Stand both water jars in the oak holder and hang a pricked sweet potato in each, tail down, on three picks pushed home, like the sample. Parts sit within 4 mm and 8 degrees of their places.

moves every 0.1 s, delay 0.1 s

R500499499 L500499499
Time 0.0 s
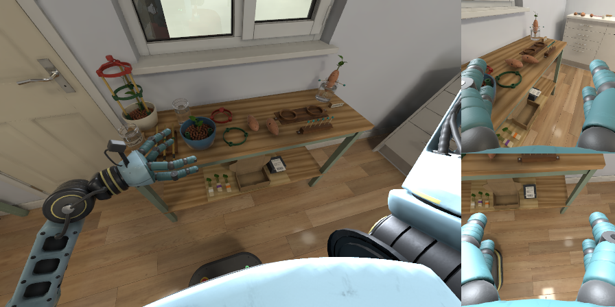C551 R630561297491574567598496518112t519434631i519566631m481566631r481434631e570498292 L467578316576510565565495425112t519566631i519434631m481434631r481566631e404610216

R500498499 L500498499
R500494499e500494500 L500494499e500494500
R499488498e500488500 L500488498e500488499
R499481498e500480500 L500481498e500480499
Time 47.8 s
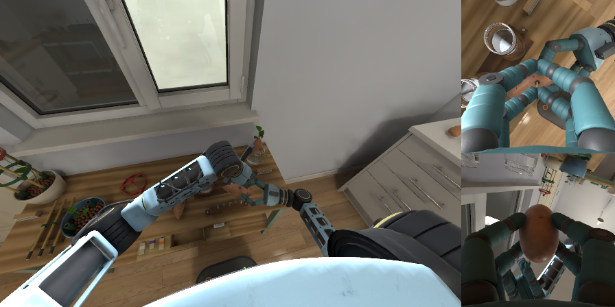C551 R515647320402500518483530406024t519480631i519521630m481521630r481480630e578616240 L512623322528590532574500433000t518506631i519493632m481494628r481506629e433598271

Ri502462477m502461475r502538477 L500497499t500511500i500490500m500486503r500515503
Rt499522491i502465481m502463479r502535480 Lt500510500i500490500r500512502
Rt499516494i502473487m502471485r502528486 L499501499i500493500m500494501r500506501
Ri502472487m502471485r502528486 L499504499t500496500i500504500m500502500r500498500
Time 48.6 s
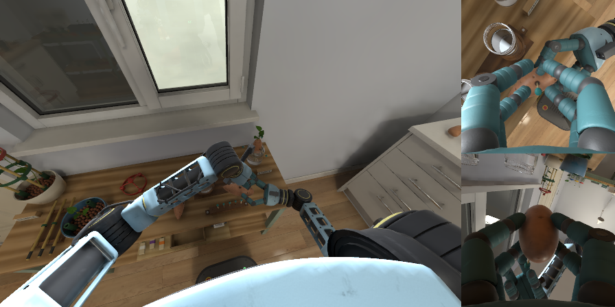C551 R515647319402500518483530406025t519479631i519521631m481522630r481480630e578616240 L512624322529590532574500433009t518513631i519488631m481484631r481516631e433599270

Ri502472487m502471486r502528486 Lt500496500i500505500m500504500r500496500
Ri502472487m502471486r502528486 Lt500495500i500505500m500504500r500496500
Ri502472487m502471486r502528486 L500497498t500495500m500504500r500495500
Ri502472487m502471486r502528486 L500495498i500503500m500505500r500499500
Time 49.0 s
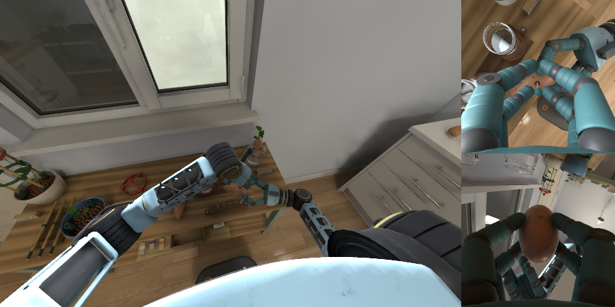C551 R515647320402500518483530406025t519479631i519521631m481522630r481480630e578616240 L512624322529590532574500433000t518508631i519493631m481488631r481513631e432599270

Ri502472487m502471486r502528486 L499493498t500498499i500505498m500504498r500495498
Ri502472487m502471486r502528486 L499492499t500498498i500506497m500505497r500494497
Ri502472487m502471486r502528486 L499491499t500496498i500508497m500507497r500492497
Ri502472487m502471486r502528486 L499490498
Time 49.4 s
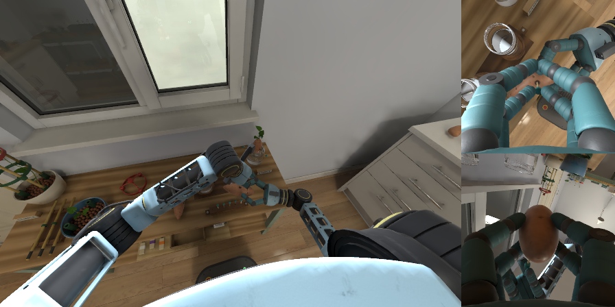C551 R515647319402500518483530406025t519479631i519521631m481522630r481480630e578616240 L512622322529590532574500433000t518507631i519494631m481491630r481509630e433598271

Ri502472487m502471486r502528486 L497489496
Ri502472487m502471486r502528486 L496489494
Ri502472487m502471486r502528486 L496492495m500502499
Ri502472487m502471486r502528486 Li500506497
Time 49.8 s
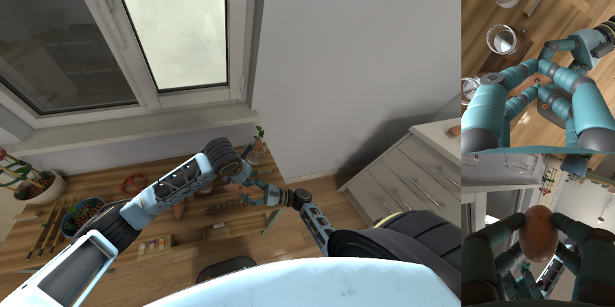C551 R515647319402500518483530406025t519479631i519521631m481522630r481480630e578616240 L511619321529590532574500433000t518506631i519494632m481493630r481507630e432598271

Ri502472487m502471486r502528486
Ri502472487m502471486r502528486 Lt500496498
Ri502472487m502471486r502528486
Ri502472487m502471486r502528486 L499498498t500497498i500505497r500498499
Ri502472487m502471486r502528486 L498491497t500501499i500501498m500499500r500501500
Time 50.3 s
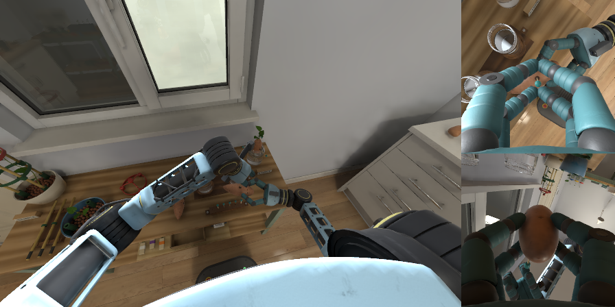C551 R515647319402500518483530406025t519479631i519521631m481522630r481480630e578616240 L511618321529590532574500433000t518506631i519494631m481493630r481507630e432598271

R500499499502500500500i502472487m502471486r502528486 L495484496t500508500i500492499m500493501r500507501
R502499499509500498500i502472487m502471486r502528486 L486486492t500512500i500487500m500490501r500510501
R504499500519501496500i502472487m502471486r502528486 L476495488m500490501r500510501
R507499500533501493500i502472487m502471486r502528486 L463511485e466508482
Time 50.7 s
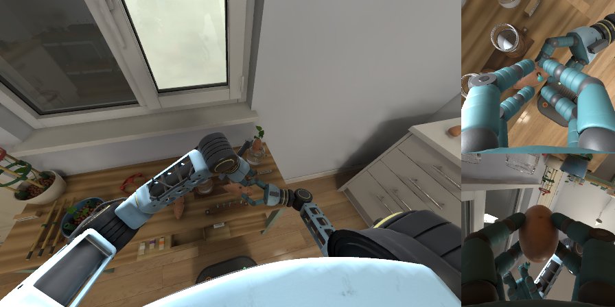C551 R516647320402500518483538409025t519479631i519521631m481522630r481480630e578616240 L507614319529590532574500433016t518517631i519484631m481485631r481515631e429598270

R508499501545501491500t499518494i502471486m502469485r502530485 L455526484e457511472
R509499501553501489500t499521492i502467483m502466482r502534482 L453542485i500499500r500501500
R510499501557501489500t499524490i502464479m502462478r502537478 L457553488500501500500
R510499500559501488500t499525489i502462478m502461477r502538477 L466562494t500499500i500501500
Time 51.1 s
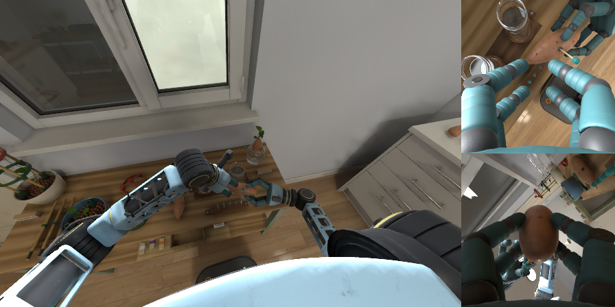C551 R519647320402501520490584446025t519480631i519521630m481521630r481480630e576617239 L492627315529590532574500433021t518519631i519481631m481482631r481518631e415602259

R510499501559500487500i502462477m502461476r502538476 L475567499
R510499501559500487500i502462478m502461477r502538477 L487569503
R510499501559500487500i502462478m502461477r502538477 L497567506e504510487
R510499501557500488500i502462478m502461477r502538477 L503559506
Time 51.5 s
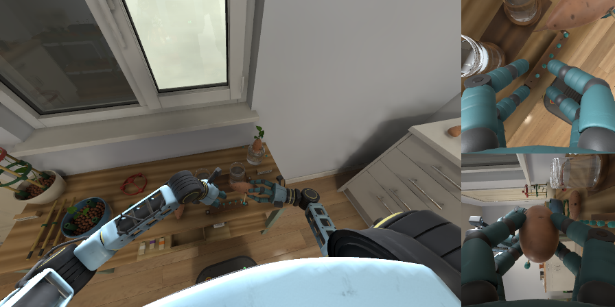C551 R523647321402502521504599514024t519480631i519520630m481521630r481480630e574617239 L486650315529590532574500433020t518518631i519482631m481482631r481518631e411606250

R510499501553500488500i502462478m502461477r502538477 L505548505
R509499501543500490500i502462478m502461477r502538477 L504535502
R507499500532500493500i502462478m502461477r502538477 L502523500
R504499500519500496500i502462478m502461477r502538477 L501512499
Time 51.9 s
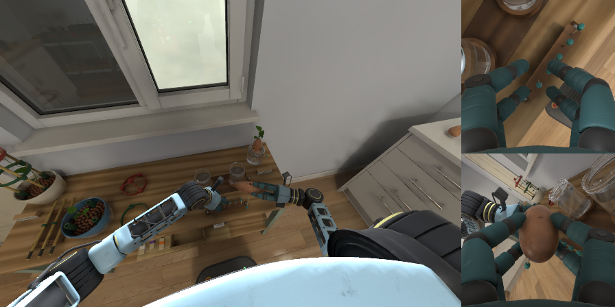C551 R526647322402502522516576563024t519480631i519520630m481521630r481480630e572618239 L487664317529590532574500433019t518518631i519482631m481482631r481518631e414609248

Ri502462478m502461477r502538477 L501505499
Rt499522491i502465481m502464480r502535480
Rt499516494i502473487m502471486r502528486
Ri502472487m502471486r502528486
Ri502472487m502471486r502528486
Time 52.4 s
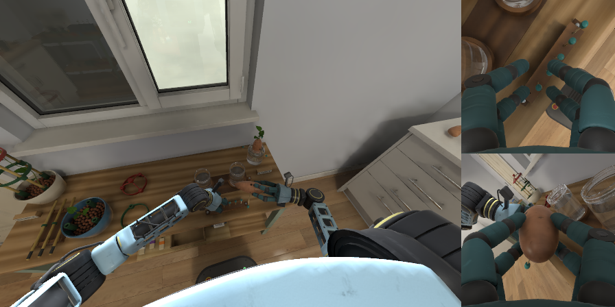C551 R527647322402502522517571569025t519480631i519521631m481522630r481480630e572618239 L488666317529590532574500433019t518518631i519482631m481482631r481518631e415609248

Ri502472487m502471486r502528486
Ri502472487m502471486r502528486 L500500499
Ri502472487m502471486r502528486 L500505499
Ri502472487m502471486r502528486 L501510499
Ri503472487m502471486r502528486 L501513499
Ri503472487m502471486r502528486 L500512499t500496500i500505500m500505500r500495500
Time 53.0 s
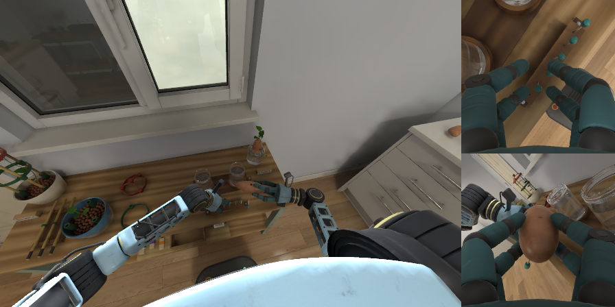C551 R527647322402502522517571569025t519479631i519521631m481522630r481480630e572618239 L488669317529590532574500433019t518518631i519482631m481482631r481518631e416610248

Ri503472487m502471486r502528486 L499509499
Ri503472487m502471486r502528486 L500505499t500496500i500505500r500495500
Ri503472487m502471486r503528486 L500502499t500496500i500505500m500505500r500495500
Ri503472487m503471486r503528486 Lt500496500i500505500m500505500r500495500
